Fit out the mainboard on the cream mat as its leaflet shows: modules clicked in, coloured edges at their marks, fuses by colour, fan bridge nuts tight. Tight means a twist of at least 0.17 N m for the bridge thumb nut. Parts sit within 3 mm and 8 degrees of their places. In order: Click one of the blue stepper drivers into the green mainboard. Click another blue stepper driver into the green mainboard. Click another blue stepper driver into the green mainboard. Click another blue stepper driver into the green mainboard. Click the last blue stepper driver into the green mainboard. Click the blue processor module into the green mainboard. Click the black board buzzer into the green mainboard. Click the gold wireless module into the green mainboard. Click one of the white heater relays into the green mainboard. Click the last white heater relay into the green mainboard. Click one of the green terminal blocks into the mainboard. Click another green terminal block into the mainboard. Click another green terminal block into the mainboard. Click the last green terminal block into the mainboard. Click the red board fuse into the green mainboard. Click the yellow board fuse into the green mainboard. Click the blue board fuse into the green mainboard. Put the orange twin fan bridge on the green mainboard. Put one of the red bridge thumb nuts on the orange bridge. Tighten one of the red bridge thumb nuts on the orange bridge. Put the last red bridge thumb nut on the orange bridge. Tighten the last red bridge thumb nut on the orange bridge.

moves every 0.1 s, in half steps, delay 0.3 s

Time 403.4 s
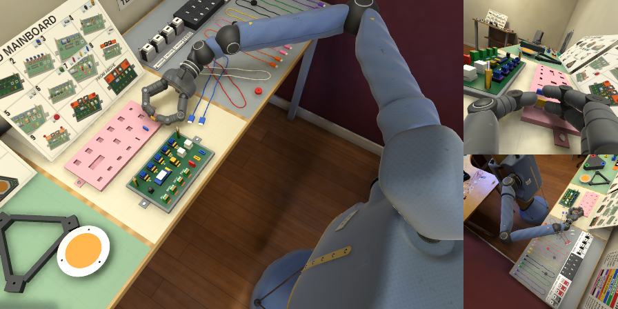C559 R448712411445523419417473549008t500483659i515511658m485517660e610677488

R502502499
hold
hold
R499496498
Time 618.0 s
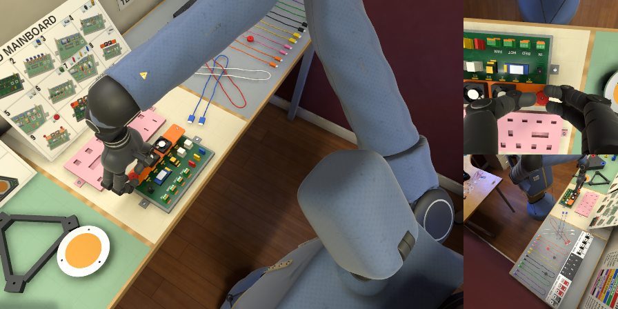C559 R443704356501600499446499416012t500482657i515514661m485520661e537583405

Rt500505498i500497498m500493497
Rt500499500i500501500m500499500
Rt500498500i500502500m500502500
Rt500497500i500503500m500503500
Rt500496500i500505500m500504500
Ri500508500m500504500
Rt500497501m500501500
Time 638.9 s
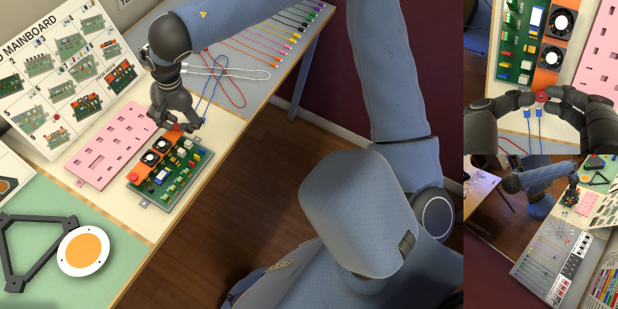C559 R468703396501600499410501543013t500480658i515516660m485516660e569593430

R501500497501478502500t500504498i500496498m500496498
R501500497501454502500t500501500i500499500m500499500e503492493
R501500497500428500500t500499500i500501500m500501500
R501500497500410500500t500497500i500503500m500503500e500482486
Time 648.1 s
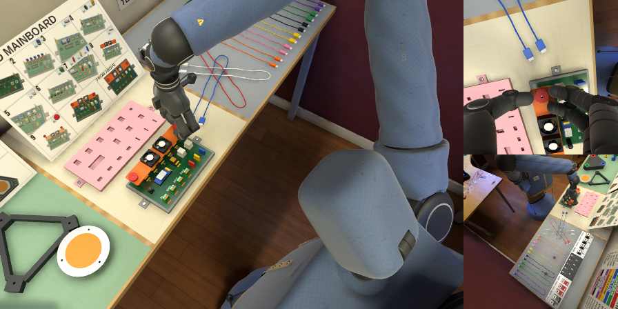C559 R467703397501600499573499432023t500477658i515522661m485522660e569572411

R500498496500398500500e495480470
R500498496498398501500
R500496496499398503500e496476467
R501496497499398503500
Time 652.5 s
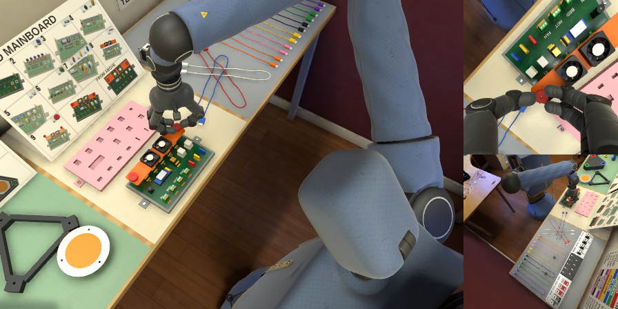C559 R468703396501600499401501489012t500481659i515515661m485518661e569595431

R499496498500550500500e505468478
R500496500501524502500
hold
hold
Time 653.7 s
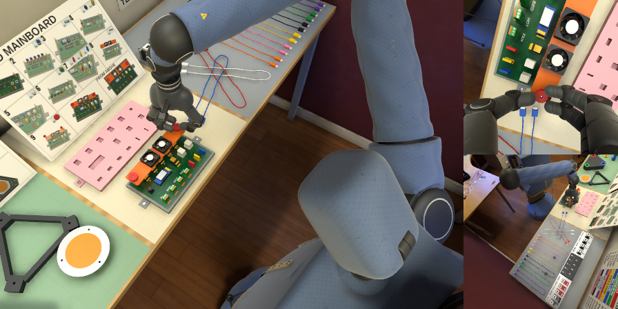C559 R468703396500600499401500516014t500480658i515516661m485518661e570589427

R499498498500402500500i500502499
R500498500500402500500t500501500e502478480
R499498498500400500500
R499498498500398500500e499478479
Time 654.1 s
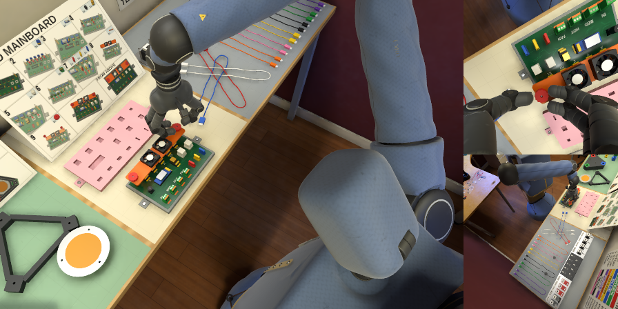C559 R468703397501600499415500447023t500476658i515522660m485522661e570584423

R499498498500398500500
R498498497500398500500e497476476
R499498498500398500500
R498496497500398500500e499476475
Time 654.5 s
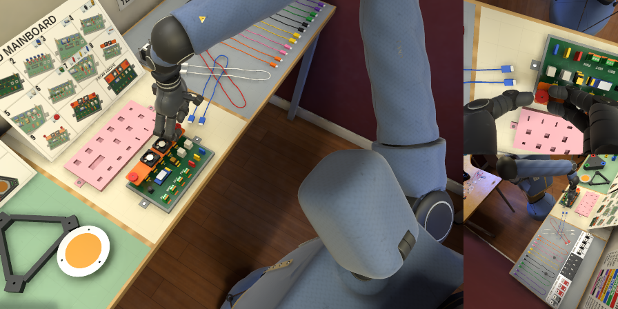C559 R468703397501600499472499404022t500477658i515522660m485522660e570579418

R498498497498398501500
R498496497498398501500e496476472
R501498497500398500500
R500498496500398500500
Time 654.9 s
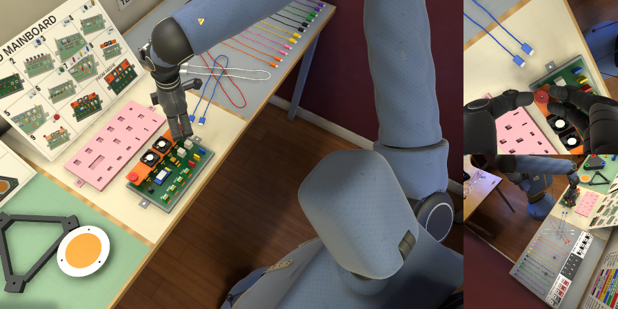C559 R467703397501600499546499411022t500477658i515522660m485522660e570574413

R500498496500398500500e494478471
R499498498500400500500
R500496496498400501500e496476467
R501498497498398501500
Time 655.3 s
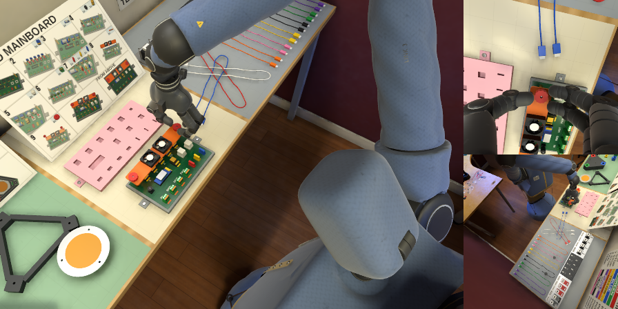C559 R467703397501600499594499466022t500477658i515522660m485522660e569568407

R501496497500398500500
R501498497500398500500e493480467
R501498497498398501500
R501498497498398501500e492480465
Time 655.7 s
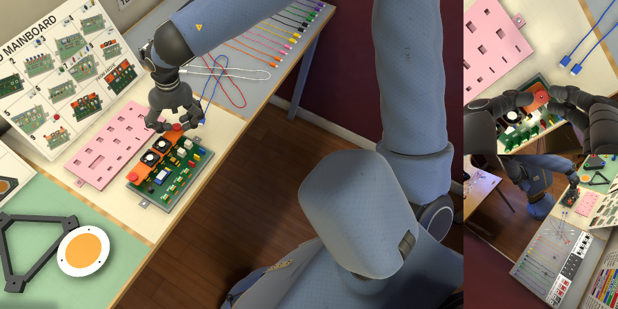C559 R467703396501600499592500540022t500477658i515522660m485522660e568563399

R501498497500400500500
R502498496500398500500
R501498497498402501500t500505500i500495500m500495500
R502498499498418501500e500500500
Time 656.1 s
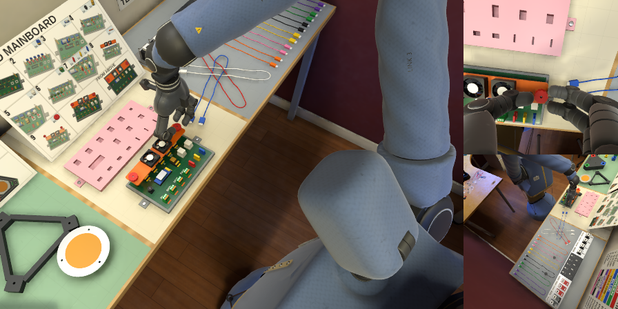C559 R467703396501600499540501592022t500477658i515522660m485522660e566558391

R501498497500446500500i500495500m500495500e507518533
R499498498500494500500t500498500i500495500m500495500e512536565
R499498498500540500500i500500499m500498500e511538566
R499498498502574499500t500504498i500497498m500496498
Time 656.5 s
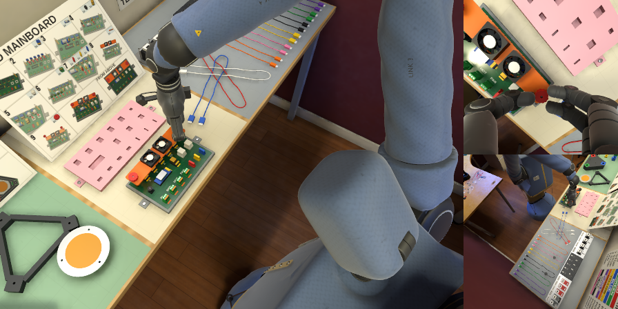C559 R467703396501600499472501596016t500480658i515519660m485519660e565555386

R500498496502594499500t500510495i500494496m500493495
R498498497502602499500t500513493i500490495m500491494
R497498499502602499500e503528536
R497498499502602499500t500513493i500488494m500489494
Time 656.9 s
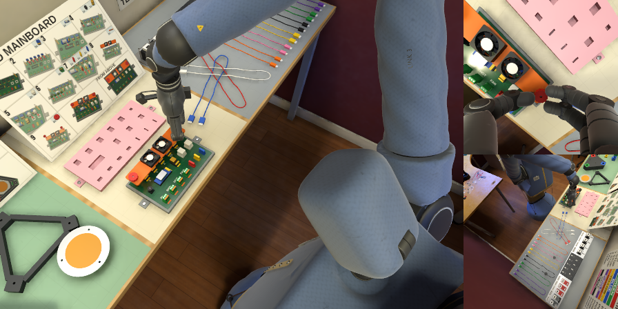C559 R467703396501600499492501600014t500480658i515516659m485515660e568562397

R497498499503602501500e502526534
R497498499501602502500
R498498501500602500500e501526532
R498498501500604500500
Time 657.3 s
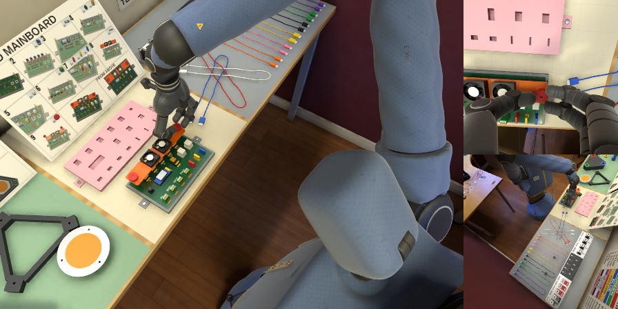C559 R467703396501600499562500579013t500481658i515517660m485515660e569567405

R498498501502604499500
R498498501502602499500e498528527
R498498501502602499500
R500498500502602499500e500526526
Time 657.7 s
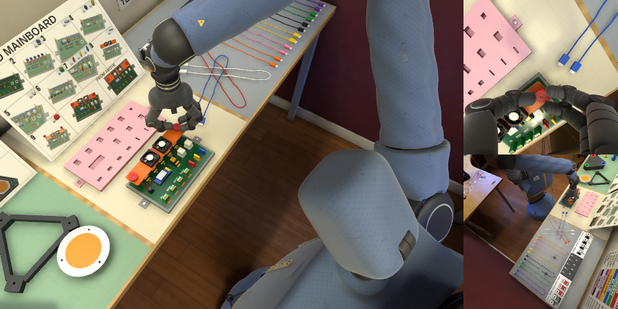C559 R467703396500600499599500515013t500481658i515517660m485515660e570572412

R501498502500602500500
R501498502500602500500e500526526
R501498502500600500500
R500498500502598499500
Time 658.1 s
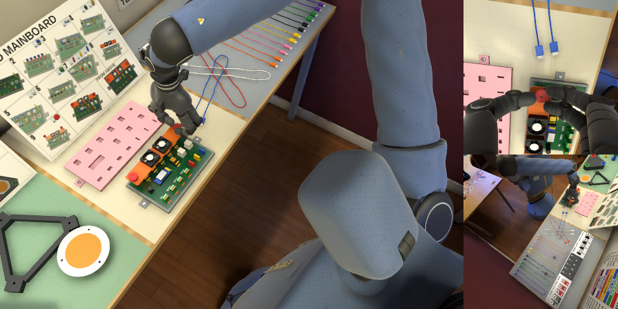C559 R467703396501600499582499443013t500481658i515517660m485516660e570578417

R502498499502598499500e499524522
R502496499500598500500
R502496499500598500500e501524521
R502496499502598499500
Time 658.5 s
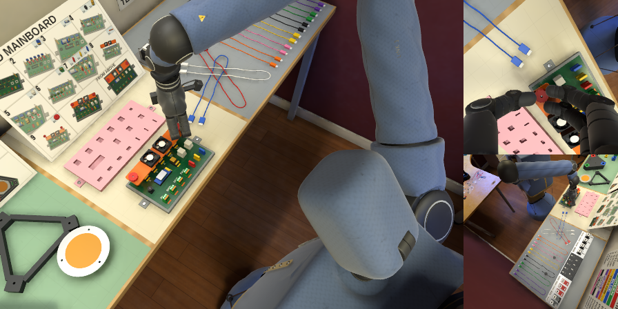C559 R467703397501600499523499403013t500481658i515517660m485516660e570584423

R502496499502598499500e498522515
R502496499500598500500
R502496499500598500500e499524517
R501496497502598499500
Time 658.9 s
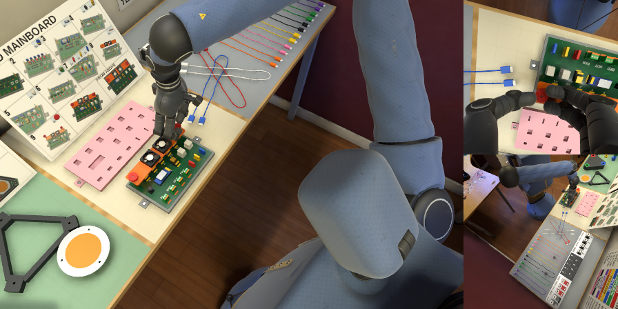C559 R467703397501600499453500412013t500481659i515517660m485516660e570588426

R501496497502598499500e495520515
R499496498501596502500
R499496498501596502500e498522515
R499496498500596500500e496516509
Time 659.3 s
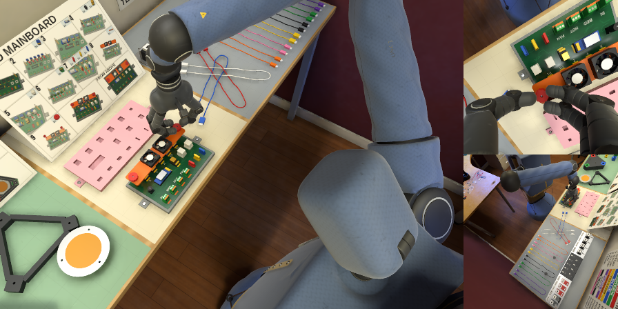C559 R468703397501600499406501465013t500481659i515517660m485516660e569593430

R499496498500584500500e500492493
R499496498500564500500e505468478
R499496498500538500500
Re502488492
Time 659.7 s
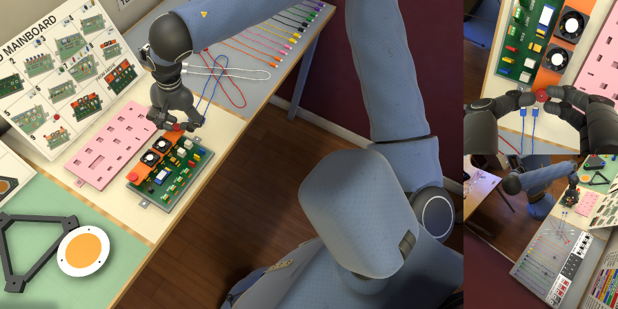C559 R468703396501600499406501535013t500481659i515517660m485516661e569596432

hold
hold
R499498498500500500500
hold
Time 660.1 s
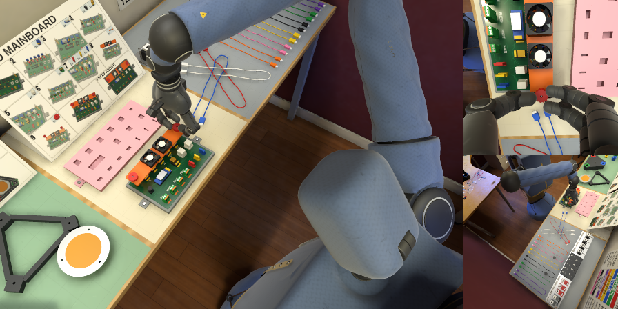C559 R468703396501600498422502562012t500481659i515517660m485515661e570592429

hold
hold
R499498498500500500500
hold
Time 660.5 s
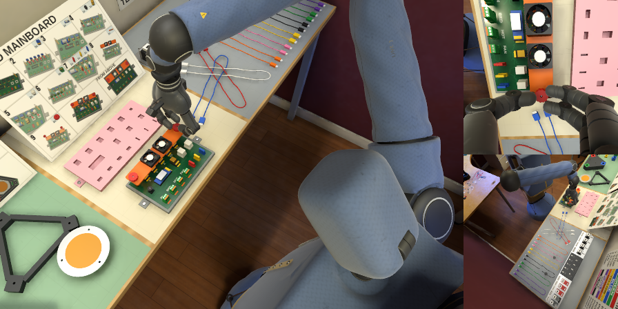C559 R468703396501600498422502563013t500481659i515517660m485515660e570592429

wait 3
R499498498503472501500t500506497i500493497m500495498
R499498498503444501500t500499500i500499500m500499500
R499498498502422499500t500498500i500502500m500502500e499482487
R499498498500408500500t500497500i500503500m500503500
R501498497500402500500t500496500i500505500m500505500e501478483
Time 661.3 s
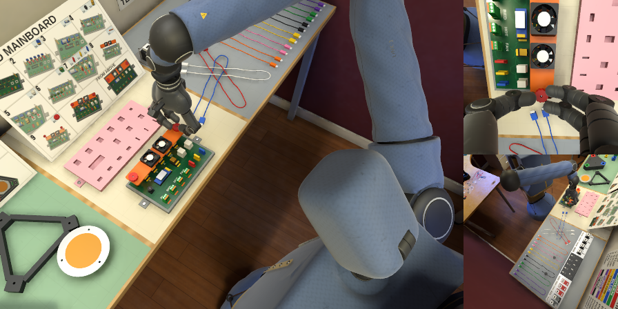C559 R468703396501600499415501552013t500481659i515517660m485515661e570591429

R501498497500402500500m500505500
R499498498500402500500i500502500e500478481
R499498498499402498500
R499498498499402498500e500478481
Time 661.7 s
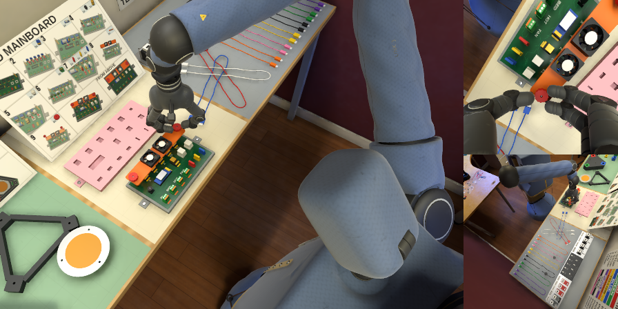C559 R468703396501600499401501488020t500477659i515521660m485519661e570587426

R499498498500402500500
R499498498500404500500t500501500e502478480
R499498498500402500500
R499496498500402500500e500478477
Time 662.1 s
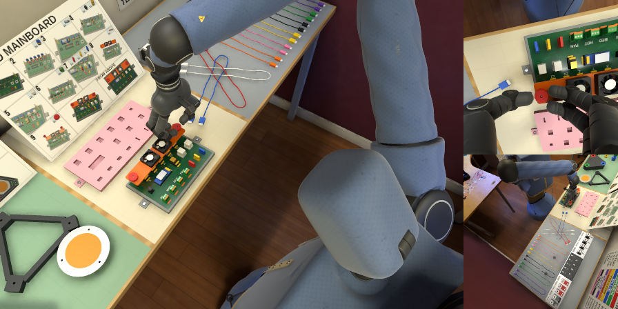C559 R467703397501600499433500426023t500476659i515522660m485521661e570582421

R499498498500402500500
R498498497500400500500e497478476
R498498497499398498500
R498496497499398498500e495476473
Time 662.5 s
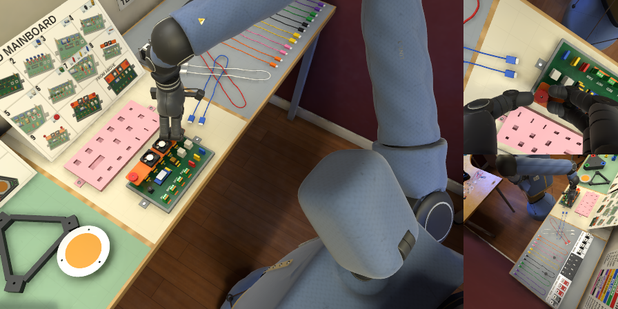C559 R467703397501600499499499400022t500477659i515522660m485521661e570577416

R499496498498398501500
R501498497498398501500e499476472
R501498497500398500500
R499498494500398500500
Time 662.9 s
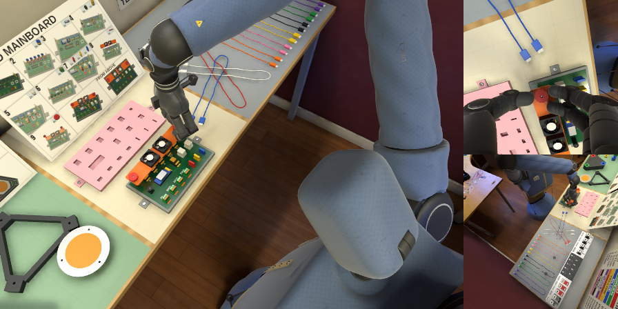C559 R467703397501600499567499426022t500477659i515522660m485521661e569572411

R498498497500398500500e495478470
R499498498498398501500
R501498497500398500500e493476467
R501498497500398500500
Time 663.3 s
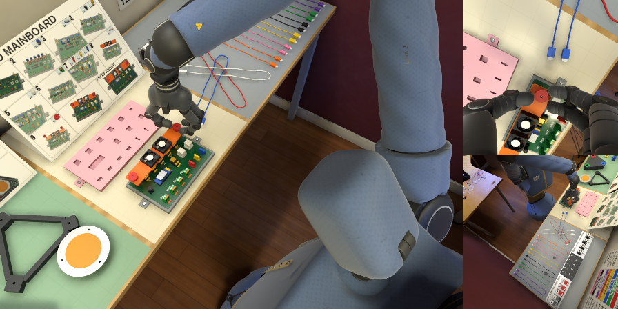C559 R467703396501600499600499492022t500477659i515522660m485521661e568567404

R500496496500398500500e491478463
R502498496498398501500
R502498496498398501500e491480463
R501498497499398498500
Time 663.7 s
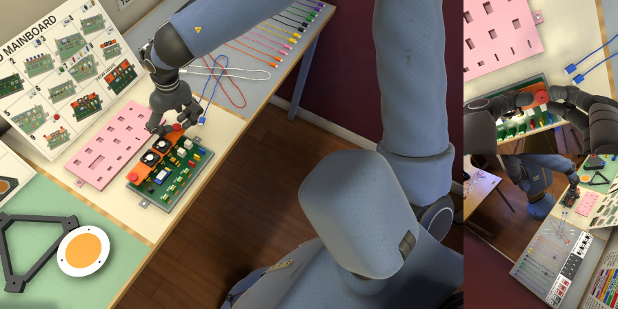C559 R467703396501600500578499563022t500477659i515522660m485521661e567561397

R501498497500396500500
R501498497498400501500t500503500i500496499m500496499
R502498499500414500500t500505500i500494499m500494499e499498494
R502498499500436500500i500495500e504512521
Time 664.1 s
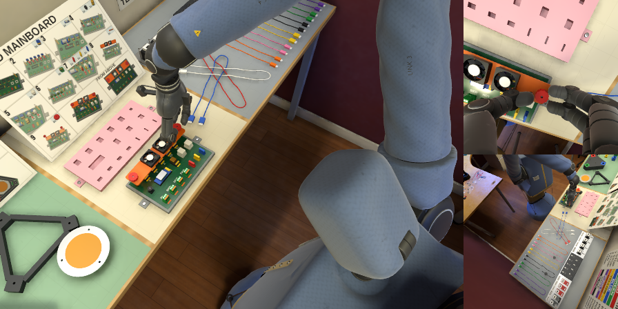C559 R467703396501600500514500599022t500477659i515522660m485521661e565556388

R499498498500462500500t500504500i500495500m500495500e505514527
R499498498t500500499i500499499m500499499
Rt500505496i500495497m500496497
Rt500510494i500492495m500492495
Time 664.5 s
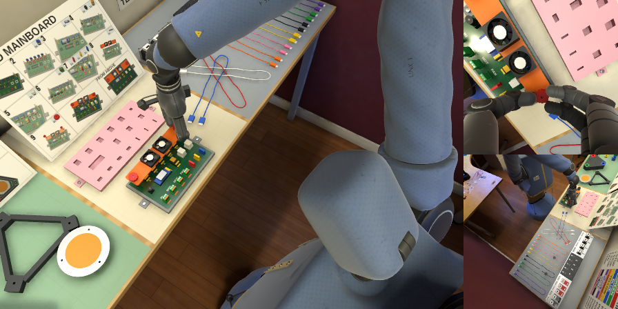C559 R468703396501600499459501591014t500481659i515517660m485517660e565555386

R499498498500504500500t500512494i500490495m500490495
R499498498500520500500t500512494i500489495m500489495e507520538
R498498497500544500500e510536562
R499498498500570500500e514552583
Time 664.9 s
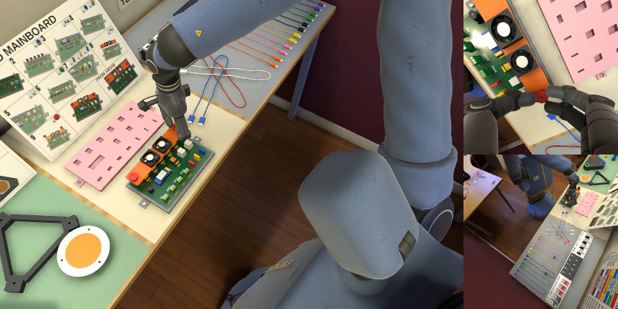C559 R467703396501600500456501590013t500481658i515517660m485517660e565556387

R498498497502592499500t500512493i500489494
R498498497502602499500
R498498497501602502500
R499498498501602502500
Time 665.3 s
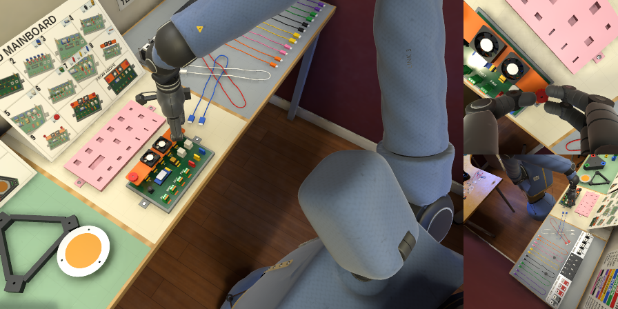C559 R467703396501600499493501600013t500481658i515517660m485517660e568562398

R499498498500602500500
R499498498502602499500e499526532
R499498498503602501500
R499498498503602501500e501526528
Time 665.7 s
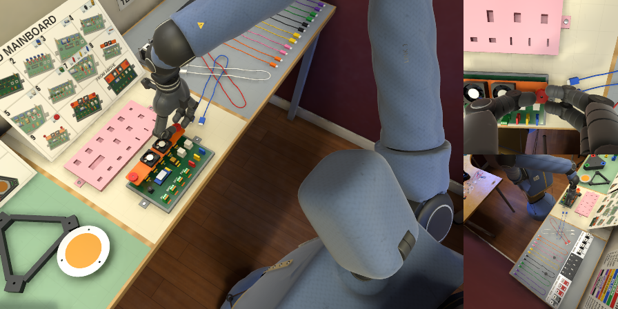C559 R467703396501600499563500577013t500481658i515517661m485517661e569569407

R500496500500602500500
R500496500500602500500e501528528
R500496500500602500500
R499496498503602501500e497526525
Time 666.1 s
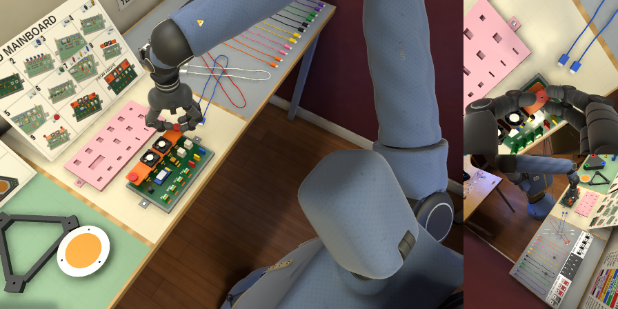C559 R467703396501600500599499513013t500481658i515517661m485517661e569574414

R499496498503602501500
R501496497500602500500e499524522
R501496497500600500500
R501496497502596499500e498510508
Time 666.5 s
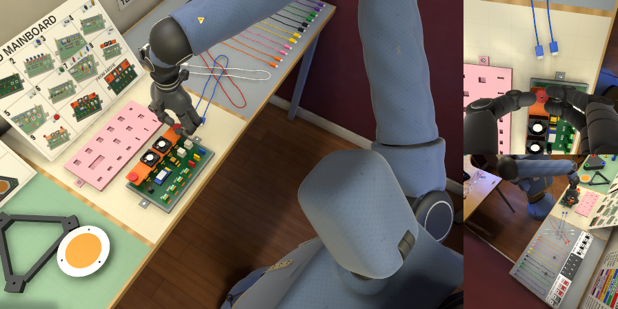C559 R467703397501600500581499442013t500481658i515517661m485517661e570580419

R501496497500592500500e499506506
R501496497501592502500
R501496497501596502500
R501496497502598499500e497524518
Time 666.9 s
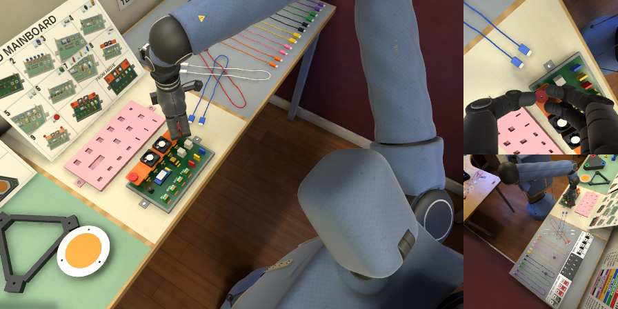C559 R467703397501600499523499403013t500481658i515517661m485517661e570584423

R501496497502598499500
R498496497500598500500t500512494i500488493m500488494e498522515
R499496498500598500500
R499496498500596500500
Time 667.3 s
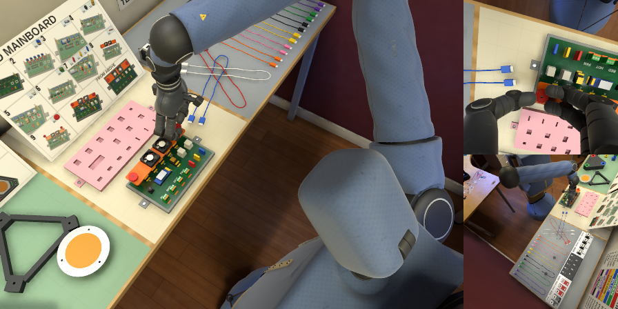C559 R468703397501600500454500411013t500481659i515517661m485517661e570588426

R498496497501596502500e496522517
R498496497501598502500
R498496497500598500500e497520514
R498496497500598500500
